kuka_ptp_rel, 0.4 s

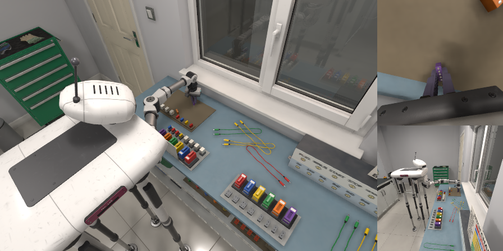R joints -53 87 93 57 91 85 148, 846 284 34, 1 0 -100, -47 88 0, 11. Torso joints 592. Base. Camera 6 -587 1127, 43 51 -75, 67 -73 -10

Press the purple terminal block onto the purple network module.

PTP_REL {A1 -3.01, A2 4.22, A3 -2.56, A4 10.90, A5 -2.23, A6 4.12, A7 -13.96}
GRIP(0.0)
